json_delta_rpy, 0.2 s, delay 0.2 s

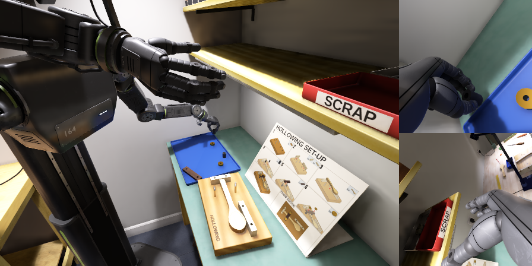R 514 -79 646, 74 65 -16, 59 -75 -30, 81, tips 13 -10 103, 18 89 104, 3 90 105, -11 90 102, -24 88 86. L 266 694 79, 0 21 -98, -85 -52 -11, 13, tips 12 -25 105, 20 -49 106, 5 -51 105, -8 -34 49, -18 -34 44. Base. Camera 619 -371 703, -34 80 -49, 93 35 -8

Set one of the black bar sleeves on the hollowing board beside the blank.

{"left": {"position": {"x": 22.1, "y": -42.6, "z": 7.6}, "rotation": {"roll": 1.2, "pitch": -0.7, "yaw": -7.7}, "grip": 0.00, "ring": {"ring_x": -0.9, "ring_y": -0.7, "ring_z": -0.7}}}
